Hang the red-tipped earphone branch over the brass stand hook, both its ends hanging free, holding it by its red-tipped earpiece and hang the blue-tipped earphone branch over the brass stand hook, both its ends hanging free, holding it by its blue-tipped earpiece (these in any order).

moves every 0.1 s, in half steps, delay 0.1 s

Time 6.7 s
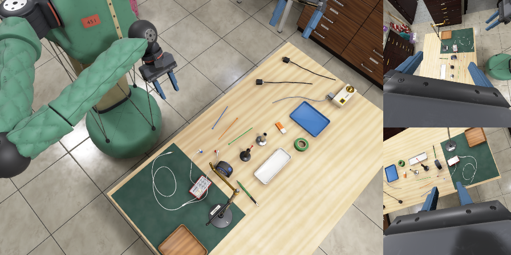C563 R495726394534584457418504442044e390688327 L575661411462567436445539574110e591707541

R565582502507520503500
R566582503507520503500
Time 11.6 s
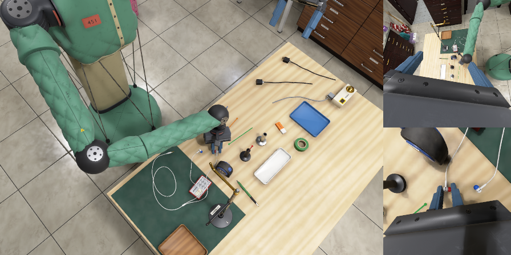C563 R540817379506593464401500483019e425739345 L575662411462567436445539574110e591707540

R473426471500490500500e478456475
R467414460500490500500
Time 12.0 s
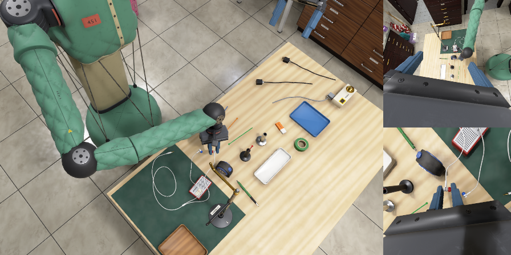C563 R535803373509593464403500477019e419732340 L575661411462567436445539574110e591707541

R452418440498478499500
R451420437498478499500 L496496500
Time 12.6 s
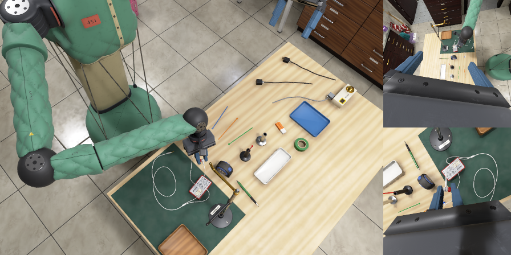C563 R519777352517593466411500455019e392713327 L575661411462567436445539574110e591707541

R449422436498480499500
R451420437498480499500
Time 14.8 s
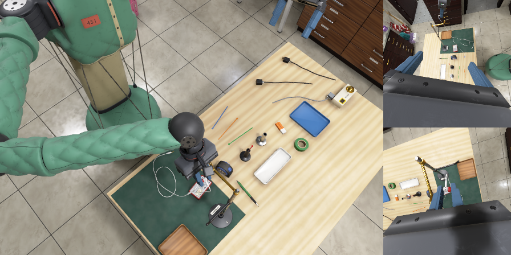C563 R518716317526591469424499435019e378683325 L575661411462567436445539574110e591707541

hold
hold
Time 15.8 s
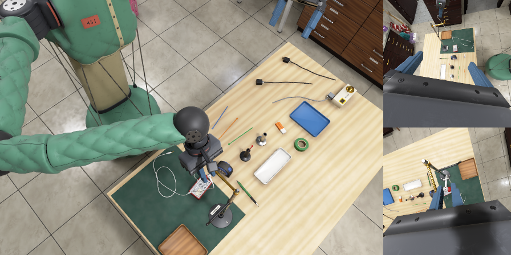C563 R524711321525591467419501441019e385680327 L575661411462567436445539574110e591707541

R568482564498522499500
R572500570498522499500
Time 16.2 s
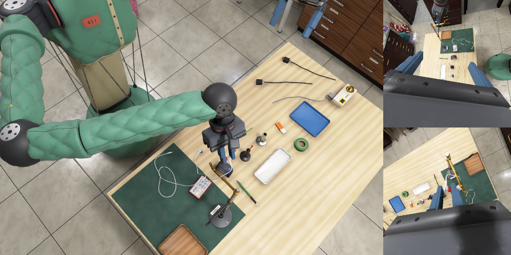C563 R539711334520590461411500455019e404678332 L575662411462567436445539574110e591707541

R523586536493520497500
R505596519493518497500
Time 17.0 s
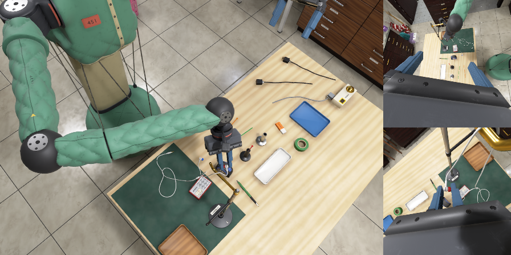C563 R538748336518583447405500469019e406693331 L575661411462567436445539574110e591707541

R489516495496500498500e510512502
Re509504504
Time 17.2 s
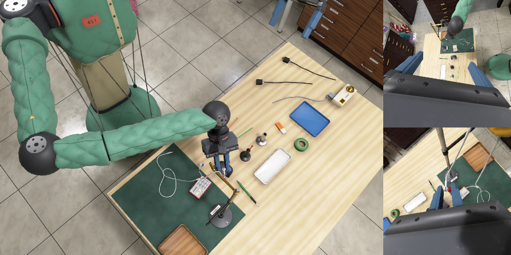C563 R537750336518582446405500469019e405693331 L575661411462567436445539574110e591706541

hold
hold
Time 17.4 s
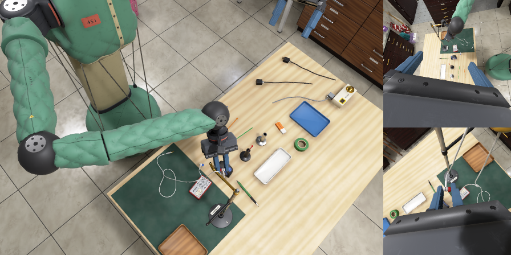C563 R537751336518582446405500469019e405693331 L575662411462567436445539574110e591708540

hold
hold
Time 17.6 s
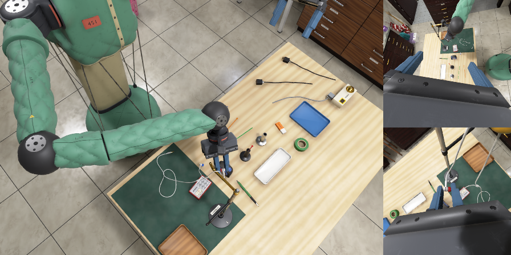C563 R537750335518582446405500469019e405693331 L575661411462567436446539574110e591708540

hold
R497496501
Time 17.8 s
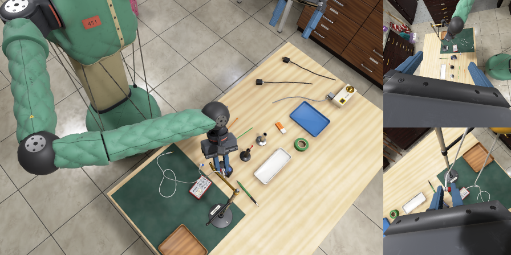C563 R537750336518582446405500469019e405693331 L575661411462567436446539574110e591708540

hold
hold
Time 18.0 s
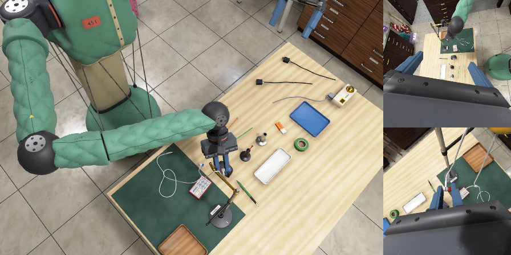C563 R537750336518582446405500469019e405693331 L575661411462567436445539574110e591708540

hold
hold
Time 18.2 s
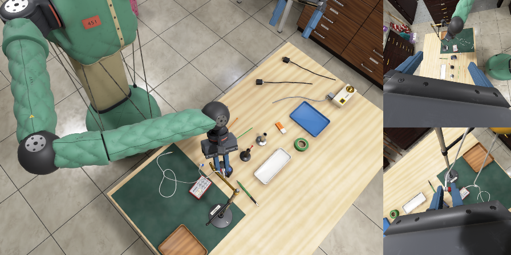C563 R537750336518582446405500469019e405693331 L575661411462567436445539574110e591708540

hold
R496496500500500500525
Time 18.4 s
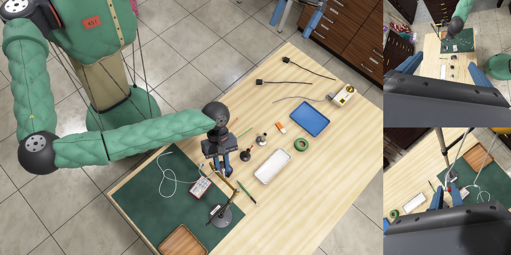C563 R537750336518582446405500469019e405693331 L575661411462567436445539574110e591708540

L496496500
hold
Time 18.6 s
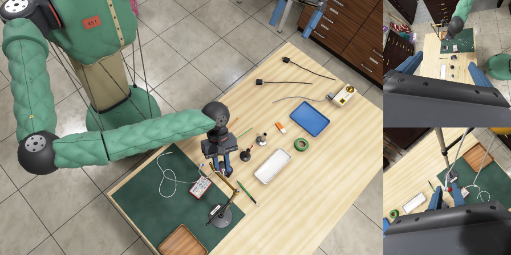C563 R537750335518582446405500469045e405693331 L575661411462567436445539574110e591708540

hold
hold
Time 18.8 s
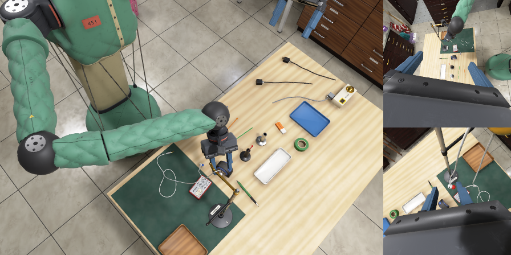C563 R537750335518582446405500469044e405693331 L575661411462567436445539574110e591708540

hold
hold
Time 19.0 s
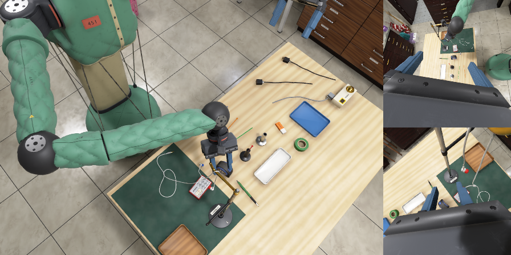C563 R537750335518582446405500469044e405693331 L575661411462567436445539574110e591708540

hold
hold
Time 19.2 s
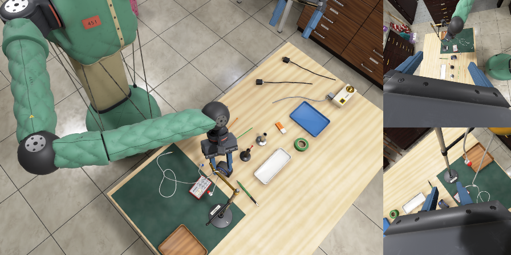C563 R537750335518582446405500469044e405693331 L575661411462567436445539574110e591708540

R493508525502504501500
R489522550504506500500
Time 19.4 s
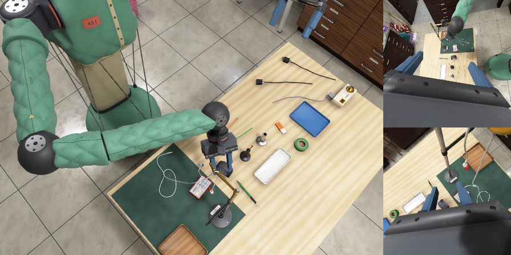C563 R536751337517582446405500470044e405693331 L575661411462567436445539574110e591708540

R484540572506508501500
R480550576506508501500
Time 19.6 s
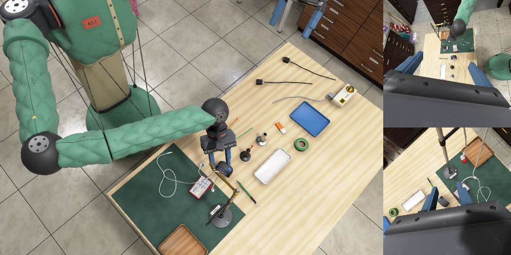C563 R535755344516583447404501473044e407696331 L575661411462567436445539574110e591708540

R476568575508512501500
R475580568513516501500e528556510
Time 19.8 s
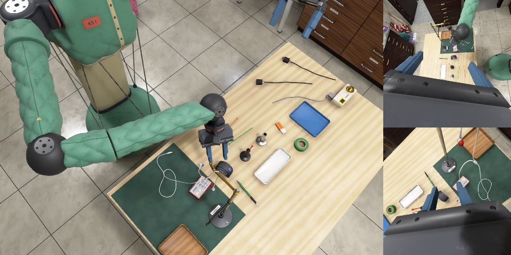C563 R533762352514585449403501476044e409700332 L575661411462567436445539574110e591708540

R473592562514520502500
R472594555516520503500
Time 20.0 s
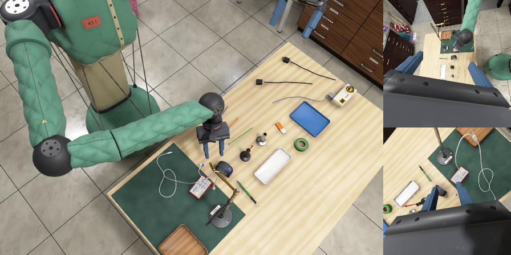C563 R531771358510587452401502483044e411706333 L575661411462567436445539574110e591708540

R471600551516520503500
R473600547516522503500
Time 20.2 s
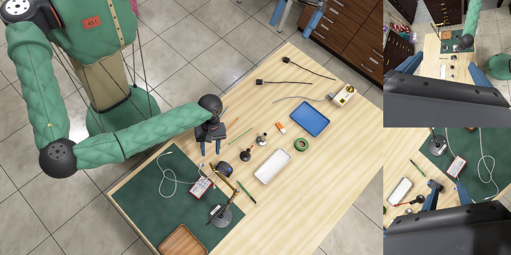C563 R528782364505590457400501490044e412713333 L575661411462567436445539574110e591708540

R475600542514520502500e515574515
R478598532514516502500
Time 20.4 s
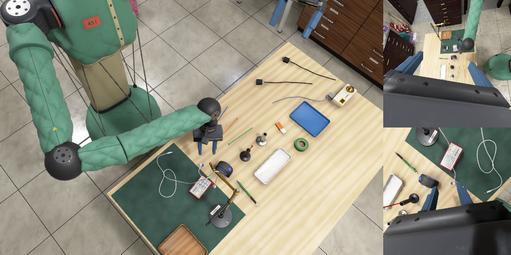C563 R526793368501592462400501498044e413721335 L575661411462567436445539574110e591708540

R483582514508510501500
R489570500
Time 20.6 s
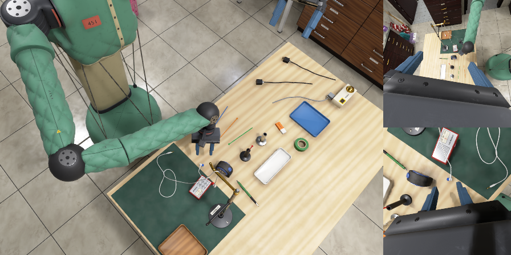C563 R524802370499594465400500502044e412727335 L575661411462567436445539574110e591708540

R495550491
R496534489
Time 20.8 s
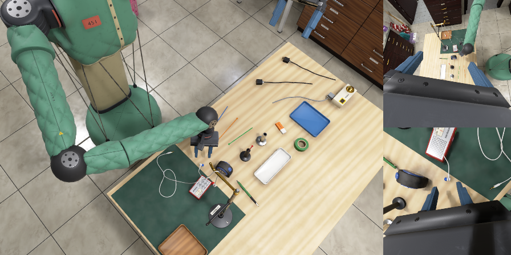C563 R524808369499594465400500503044e412730336 L575661411462567436445539574110e591708540

R496514494
hold
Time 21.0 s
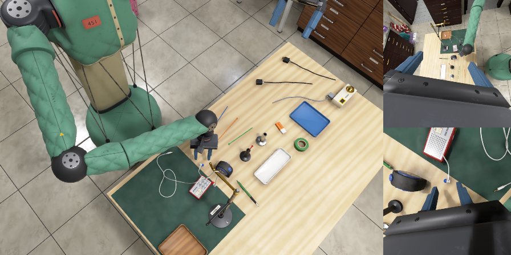C563 R524811368499594465400500503044e412731336 L575661411462567436445539574110e591708540

hold
hold
hold
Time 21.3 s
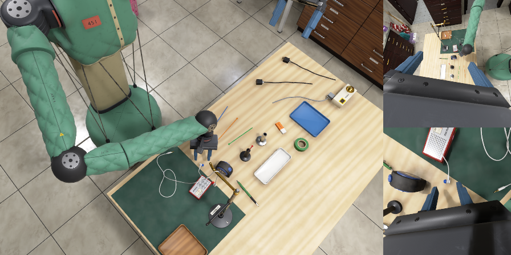C563 R524810368499594465400500503044e412731336 L575661411462567436445539574110e591708540

hold
R498496499
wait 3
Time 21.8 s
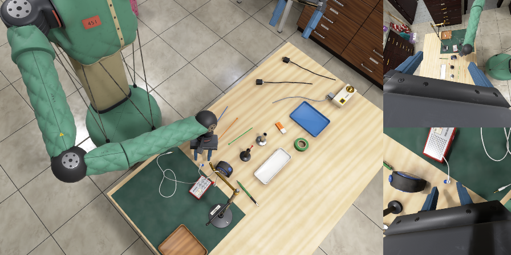C563 R524810368499594465400500503044e412731336 L575661411462567436445539574110e591708540

R499514493
R499532487
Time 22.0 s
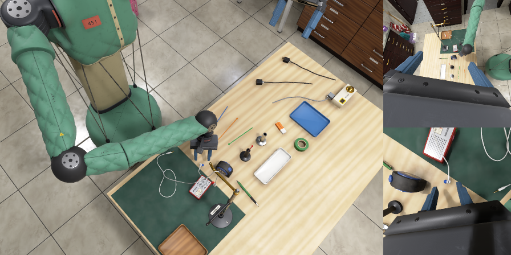C563 R524811368499594465400500503044e412732336 L575661411462567436445539574110e591708540

R498540484
R498536484500498500500
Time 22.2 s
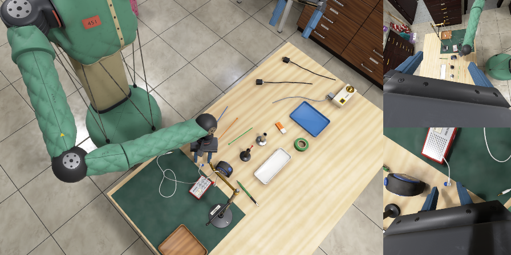C563 R524816366499594465400500503044e411734337 L575661411462567436445539574110e591708540

R497528488
R497516492e510508507
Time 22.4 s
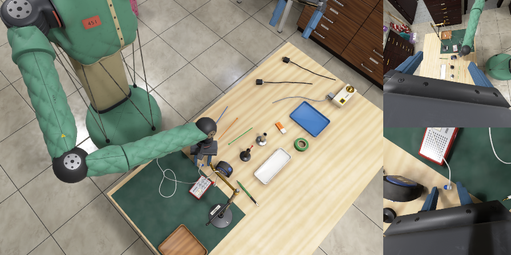C563 R524819364499594465400500502044e411736337 L575662411462567436445539574110e591708540

R497506497
hold
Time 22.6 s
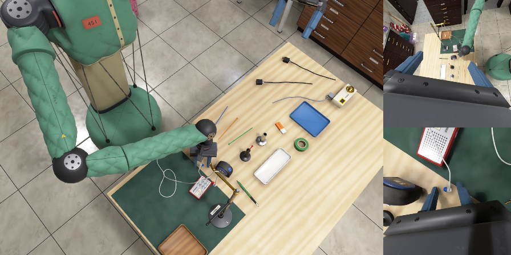C563 R524820364499594465400500502044e411735337 L575661411462567436445539574110e591708540

R498500499
hold
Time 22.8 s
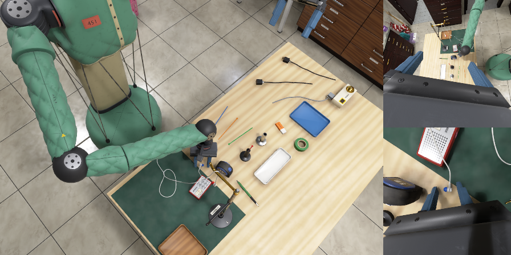C563 R524820364499594465400500502044e411735337 L575661411462567436445539574110e591708540

R498500499500500500460
R498500499500500500460
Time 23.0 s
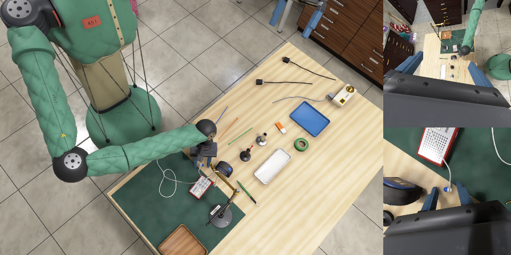C563 R524820364499594465400500502045e411735337 L575661411462567436445539574110e591708540

R498500499499500497460
R498500499499500497467
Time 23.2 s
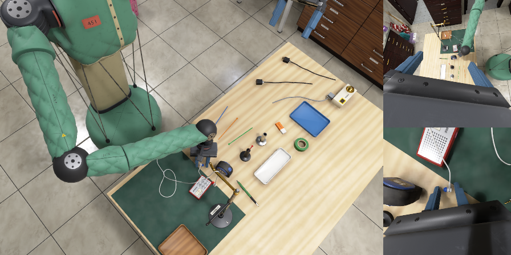C563 R524820364498594465400499502022e411735337 L575661411462567436445539574110e591708540

hold
hold
R497494501
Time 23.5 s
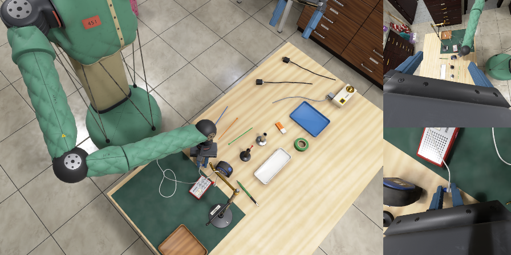C563 R524821364499594465400500502020e411735337 L575661411462567436445539574110e591708540

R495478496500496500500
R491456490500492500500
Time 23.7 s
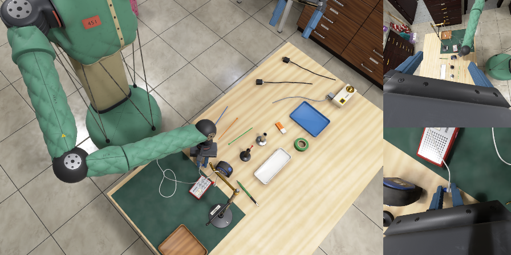C563 R524819364499594465400500501020e411735337 L575661411462567436445539574110e591708540

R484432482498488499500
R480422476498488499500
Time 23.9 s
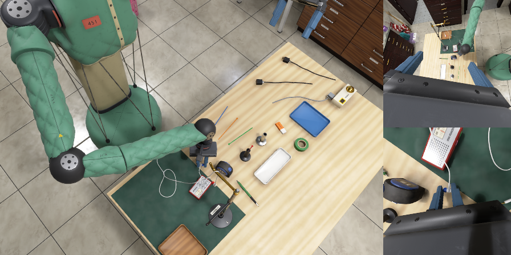C563 R523815362501593464400500498020e410733336 L575662411462567436445539574110e591708540

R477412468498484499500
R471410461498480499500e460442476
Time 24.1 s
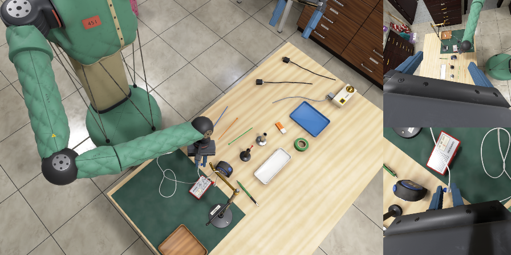C563 R521805359503593464400500492021e404726332 L575661411462567436445539574110e591708540

R468406453496474498500
R464410452494468498500
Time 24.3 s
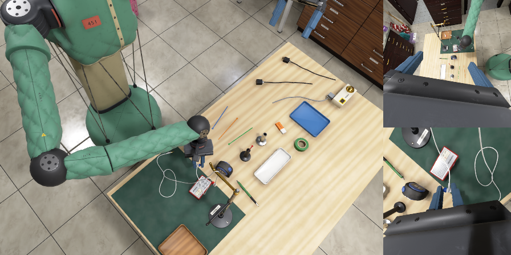C563 R518795354508593463402501482020e398718329 L575661411462567436445539574110e591708540

R463410449494466498500
R461406444494468498500
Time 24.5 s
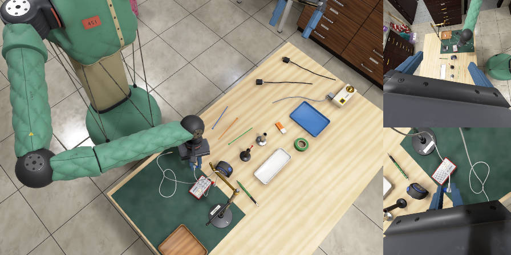C563 R514786348513592462405501470020e389712326 L575661411462567436445539574110e591708540

R462410446496470498500e437450485
R462408446496470498500e433450488 Le500504489
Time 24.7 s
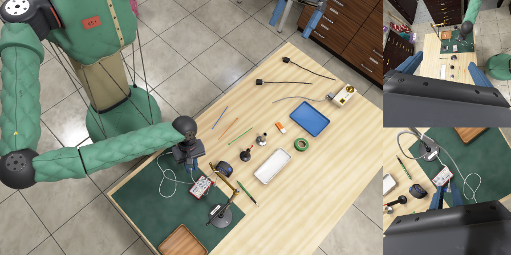C563 R510777343518591462408501460020e381707325 L575661411462567436445539574110e592708540

R463406445496468498500e430456491
R467402444494468498500e437460494
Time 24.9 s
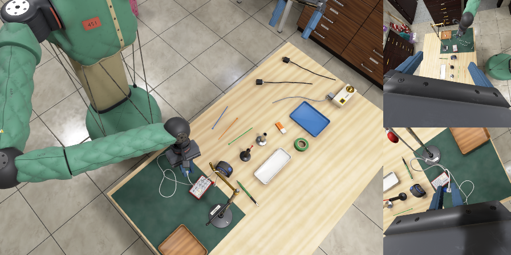C563 R507767337522590463413501450020e373701324 L575661411462567436445539574110e591708540

R475406448494470498500e449466497
R488400447496472498500e467460501
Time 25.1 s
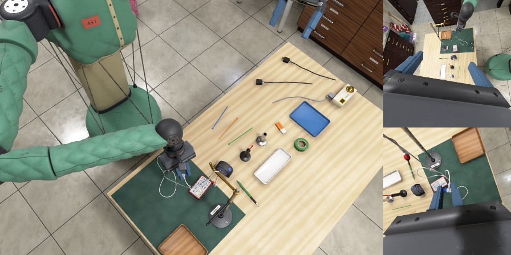C563 R504757331527589464420501440020e366697323 L575661411462567436445539574110e591707541

R503404449500484500500
R513400449502492501500
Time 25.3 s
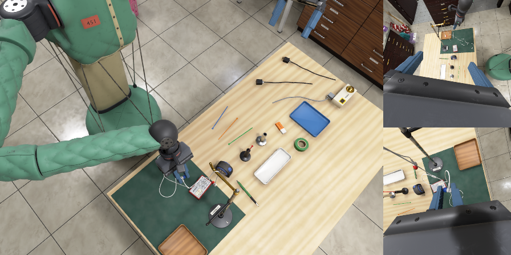C563 R504748326530589466424500435020e363692323 L575662411462567436445539574110e591708540

R527400453503498503500
R533404455
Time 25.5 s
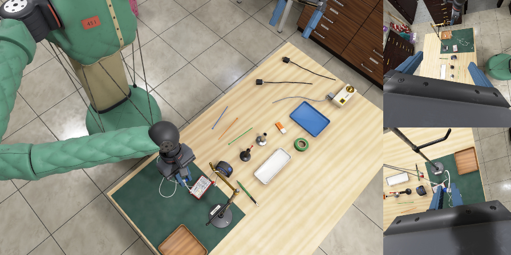C563 R507737321529590468425500434020e365688324 L575661411462567436445539574110e591708540

R537408459501500503500e553462508
R531416463502498501500
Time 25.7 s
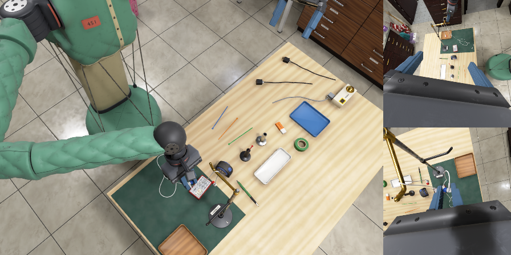C563 R511728316528591468425500434020e369684325 L575662411462567436445539574110e591708540

R526428470502498501500
R520442474
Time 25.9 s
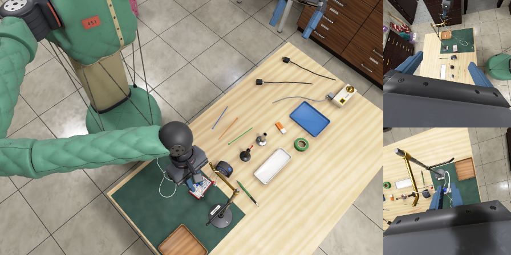C563 R514722314528591469425500433020e370682325 L575662411462567436445539574110e591708540

R511466485
hold
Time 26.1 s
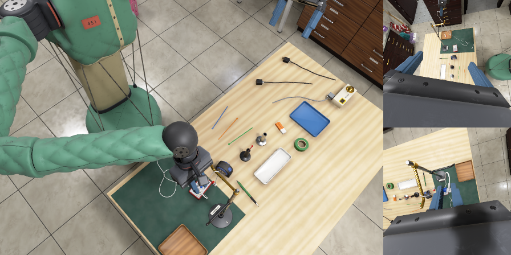C563 R516717311528591469426500433020e373679326 L575661411462567436445539574110e591708540

R497496501
hold
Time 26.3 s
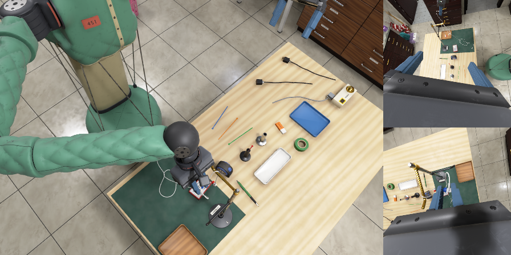C563 R516716311528591469426500433020e374679326 L575661411462567436445539574110e591708540

hold
hold
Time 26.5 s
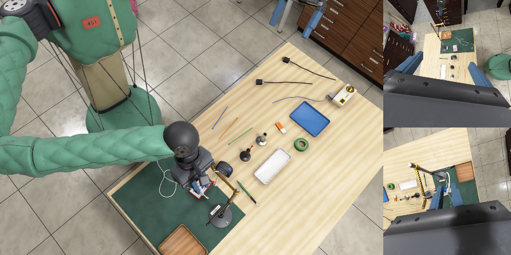C563 R516716311528591469426500433020e374679326 L575661411462567436445539574110e591708541

hold
hold
